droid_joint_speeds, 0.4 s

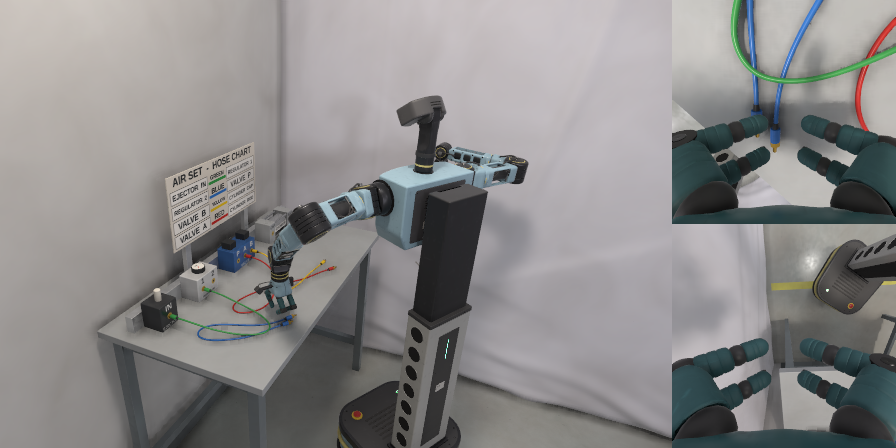R joints 90 104 -86 129 -87 93 84, 318 -409 240, 0 0 -100, -50 87 0, 26, tips 19 -21 109, 19 22 109, -19 21 109, -19 -21 109. L joints 68 115 -114 125 -110 49 13, 201 463 36, 0 0 -100, 100 -4 0, 28, tips 18 22 108, 19 -21 108, -19 -21 108, -19 21 108. Torso joints 802. Base. Camera -932 1106 971, 72 -55 -42, -59 -81 4

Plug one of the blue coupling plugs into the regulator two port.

[0.00, 0.00, 0.00, 0.00, 0.00, 0.00, 0.00, 0.76, 0.000, 0.000, 0.000, 0.000, 0.000, 0.000, 0.000, 0.000, 0.000, 0.000, 0.000, 0.000, -0.04, -0.22, -0.17, -0.13, -0.18, -0.19, 0.22, 0.79, 0.000, -0.004, 0.001, 0.000, 0.004, 0.001, 0.000, 0.004, 0.001, 0.000, -0.007, 0.001, 0.000, 0.000, 0.000, 0.000]
